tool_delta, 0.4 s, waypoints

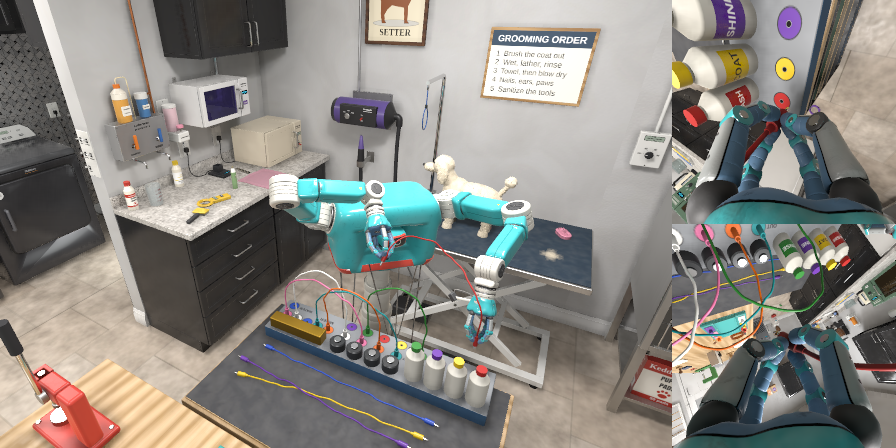R 137 675 1026, 10 60 -79, 27 -78 -56, 5, tips 0 -3 122, 16 0 123, 0 15 123, -7 0 123. L 411 872 868, -17 88 -43, -42 33 85, 5, tips 0 4 121, 14 0 122, 0 -14 122, -5 0 122. Base. Camera 1923, 0 48 88, 100 1 0

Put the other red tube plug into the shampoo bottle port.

R528437560509501545495t500508495i489505495m495484491r514500492 L490476534500500500495t500479483i468500476m499531477r533500469 B500500500
